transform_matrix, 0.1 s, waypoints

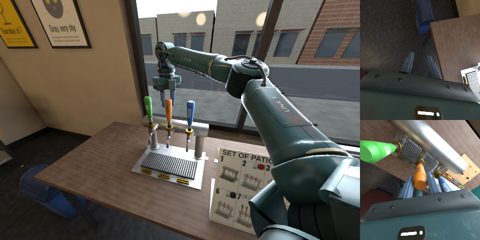R 583 -251 390, -1 0 -100, 4 -100 0, 33. L 499 402 386, 51 19 -84, 33 -94 -1, 32. Base. Head -29 30. Camera 108 -44 605, 75 -42 -51, -49 -87 0
right matrix: 0.999 0.042 -0.007 0.583 0.042 -0.999 0.002 -0.251 -0.007 -0.002 -1.000 0.390; gripper: 0.033
left matrix: 0.792 0.334 0.511 0.499 0.277 -0.942 0.187 0.402 0.544 -0.006 -0.839 0.386; gripper: 0.032
base: 0.000 0.000 0.000
head: -0.515 0.531

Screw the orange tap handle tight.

right matrix: 0.816 -0.579 -0.012 0.583 -0.579 -0.816 -0.003 -0.252 -0.008 0.010 -1.000 0.391; gripper: 0.026
left matrix: 0.794 0.332 0.509 0.499 0.276 -0.943 0.186 0.401 0.542 -0.007 -0.840 0.386
head: -0.504 0.531
